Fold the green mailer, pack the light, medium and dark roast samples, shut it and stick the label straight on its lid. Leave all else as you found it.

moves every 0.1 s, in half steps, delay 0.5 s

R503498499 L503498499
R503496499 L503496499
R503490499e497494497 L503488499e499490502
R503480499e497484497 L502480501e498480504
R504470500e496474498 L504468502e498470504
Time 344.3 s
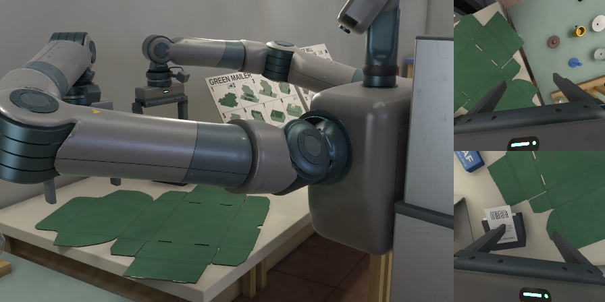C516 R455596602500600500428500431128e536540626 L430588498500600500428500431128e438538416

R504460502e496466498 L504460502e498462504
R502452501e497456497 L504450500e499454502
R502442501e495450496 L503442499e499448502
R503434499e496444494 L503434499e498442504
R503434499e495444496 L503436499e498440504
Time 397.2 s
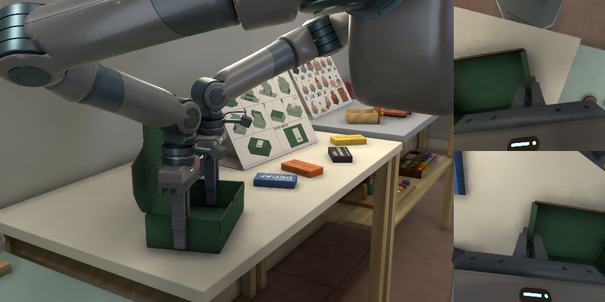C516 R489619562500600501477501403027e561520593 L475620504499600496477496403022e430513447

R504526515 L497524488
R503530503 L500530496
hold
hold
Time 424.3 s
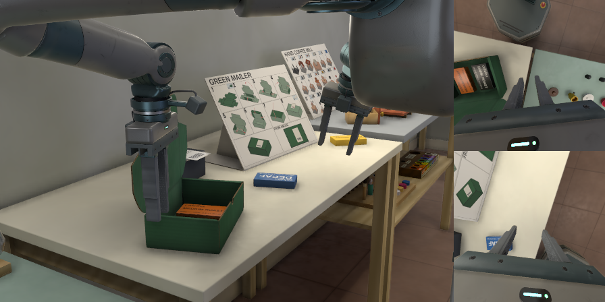C516 R572599609487595528588524458070e658503606 L468591476500600500477500403030e426494408

R600508589488554503500
R598508588488554503500
R601508587488554501500
R599508586488554501500
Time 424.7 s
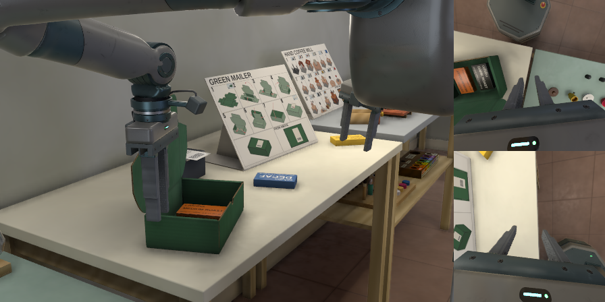C516 R589600625494597522569520431070e670499601 L468591476500600500477500403030e426494408

R598508588488554501500
R598508588488554503500
R597508587488554503500e473506516
R594506584490552502500
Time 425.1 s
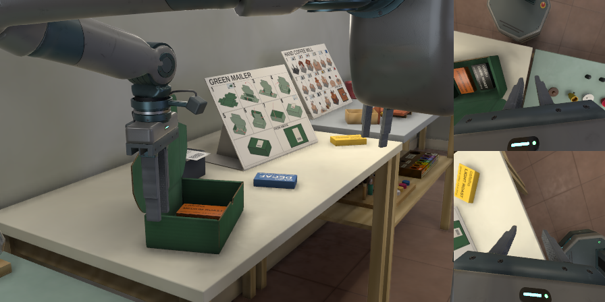C516 R609603643499599515539514409070e676497597 L468591476500600500477500403030e426494408

R583504575491546500500
R569502562493538501500
R543500537496524500500
R521498516500512500500
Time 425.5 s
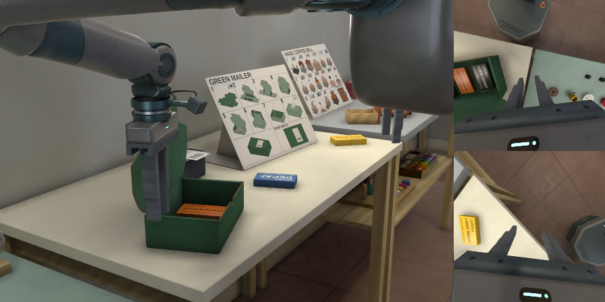C516 R624604656501600508511508401070e676497597 L468591476500600500477500403030e426494408

hold
hold
hold
hold
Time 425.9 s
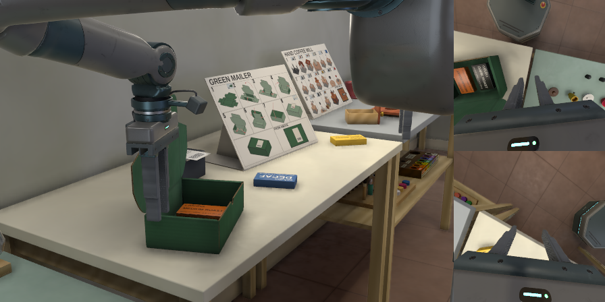C516 R639606671500600500481500402070e670499601 L468591476500600500477500403030e426494408

hold
R499498497
R497498497
hold
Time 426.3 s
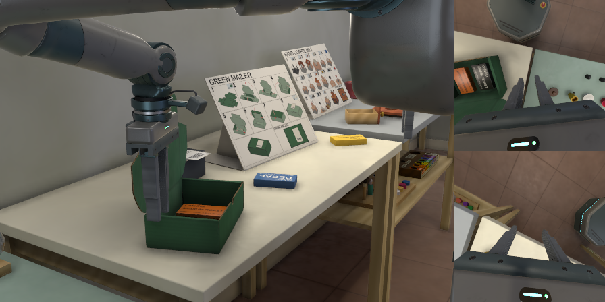C516 R641606672500600500478500403070e669500601 L468591476500600500477500403030e426494408

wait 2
B500499501
B498494506
B494483516
B490470528
B486459538
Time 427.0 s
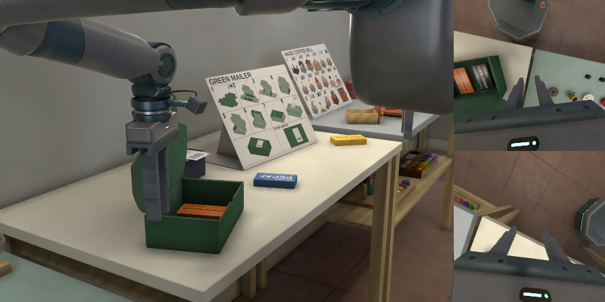C516 R640606672500600500478500403070e669500601 L468591476500600500477500403030e426494408

B484450545
B483444551
B482441555
B482441556
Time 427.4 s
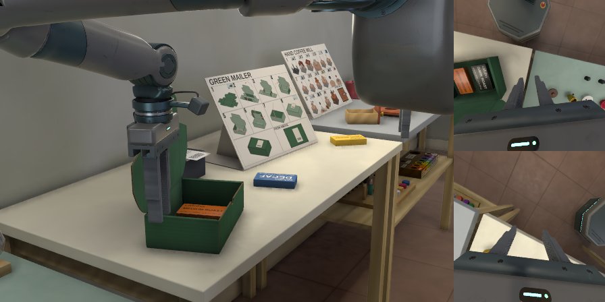C516 R638606674501600500480501402070e669500604 L469592474501600500479500402030e430494406

B483443553
B484448549
B486456542
B489465533
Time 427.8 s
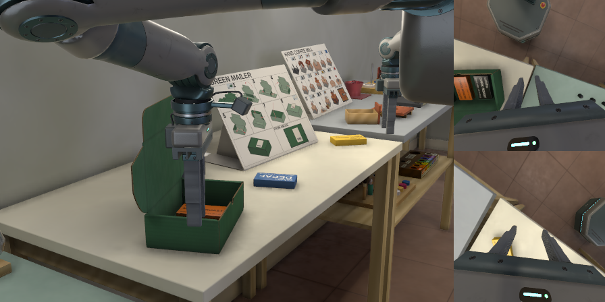C516 R630606687500600500491500400070e667500624 L485591469500600500490500401030e457494395

B492476522
B496489511
hold
hold
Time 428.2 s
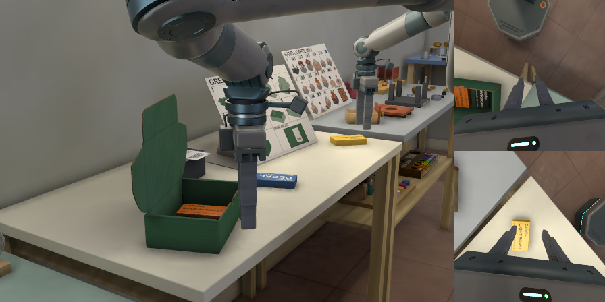C516 R612607707500600500509500400070e661500648 L509591466500600500508500400030e491494388

hold
hold
hold
hold
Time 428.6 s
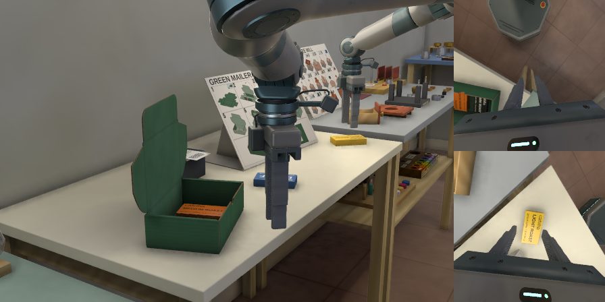C516 R604607713500600500517500401070e657500658 L519591466500600500515500401030e507494386

hold
hold
R499512488
R497532483500502500500
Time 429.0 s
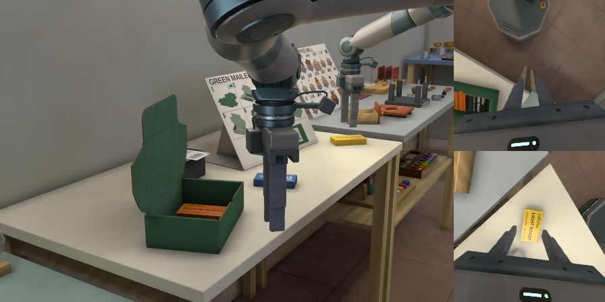C516 R603606712500600500517500401070e657500658 L519591465500600500516500401030e507494386

R497554483
R498564486
R498560490
R501548494
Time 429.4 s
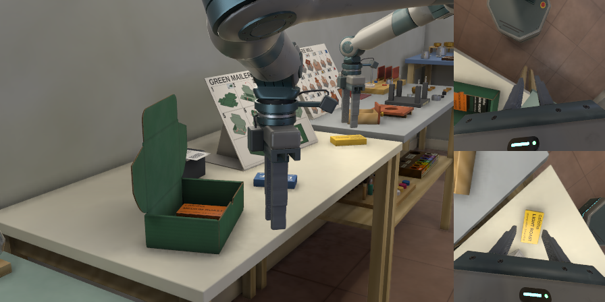C516 R604606713500600500517500401070e657500658 L519591465500600500515500401030e507494386

R502528496
R501512498
R501502498
hold
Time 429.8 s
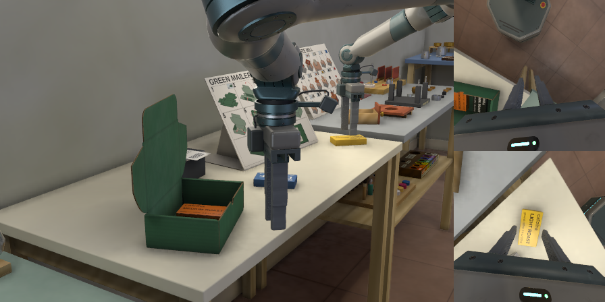C516 R603614710500600500516500401070e655504658 L519591465500600500515500401030e507494386

hold
R501496498500500500497
hold
R501496498500500500497
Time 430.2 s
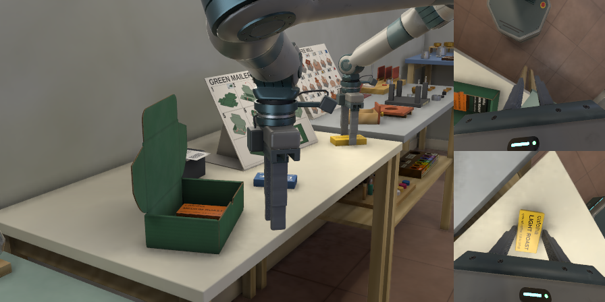C516 R603621710500600500516500401070e652507657 L519591465500600500515500401030e507494386

hold
R499496497500500500497
hold
R502498496500500500497
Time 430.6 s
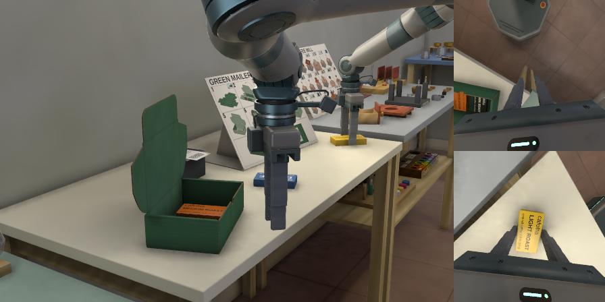C516 R603621710500600500516500401067e652507657 L519591465500600500515500401030e507494386

hold
R502494496
R501474498
R500450496
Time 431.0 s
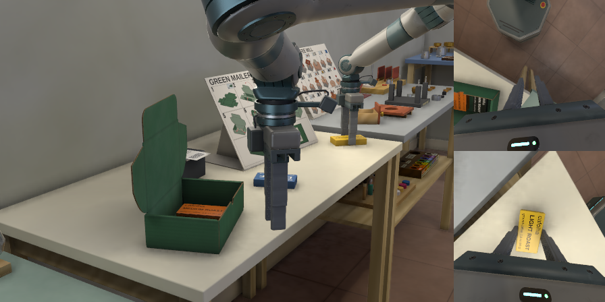C516 R603621710500600500516500401060e652507657 L519591465500600500515500401030e507494386

R490420484
R481404465500502500500
R456418436500504500500
R440444409500506500500e515472500
R426468392500508500500e495484502
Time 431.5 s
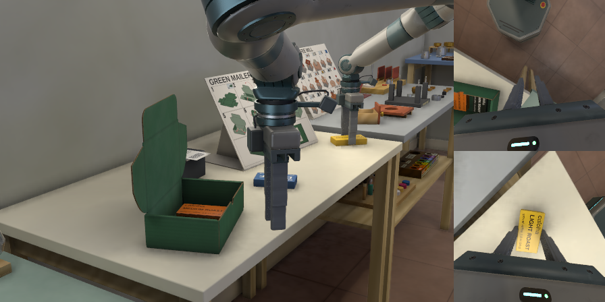C516 R603621710500600500516500401059e652507657 L519591465500600500515500401030e507494386

R420480385500508500500e479492504
R418486384500508500500e470498504
R419486382499508502500
R419486382499508502500
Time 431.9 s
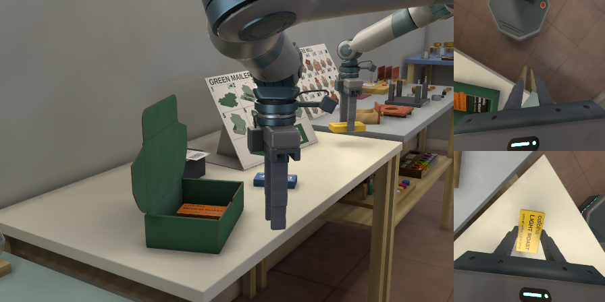C516 R600608707500600500515500401059e659500658 L519591465500600500515500401030e507494386

R421486383497508501500
R419486382498508499500
R421488383498508499500
R419488382500506500500e424508499
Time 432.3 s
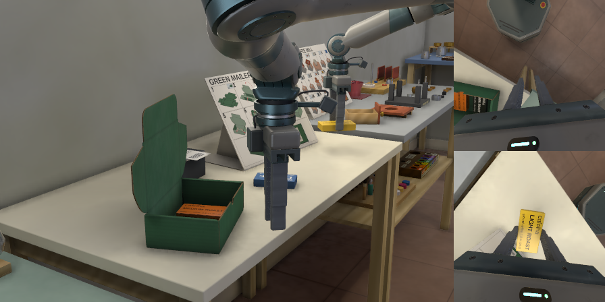C516 R586603687500600501510501401059e657498658 L519591465500600500515500401030e507493386

R419486382499506502500e418508496
R419486382499506502500e411508493
R421488383500508500500e406514489
R421486383500508500500e402514484
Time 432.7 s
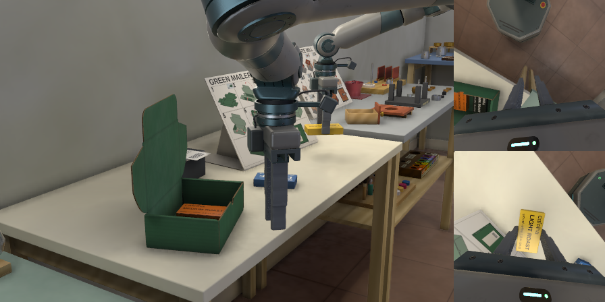C516 R574601669500600501506501400059e650499659 L519591465500600500515500401030e507494386

R418486384498508499500e395512479
R420486385497508501500
R420488385497508501500
R421488383499508502500
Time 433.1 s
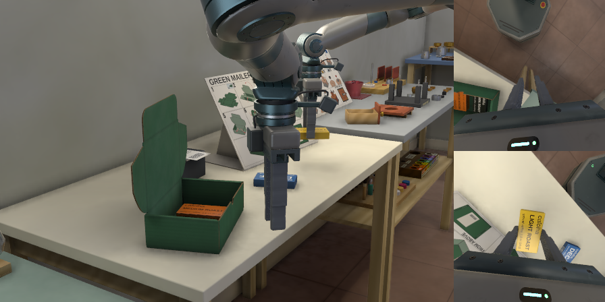C516 R558599647500600501501501400059e637501658 L519591465500600500515500401030e507494386

R421488383500506500500
R421486383500506500500e385510448
R421486383500508500500e386508442
R420486385499508502500e388506436
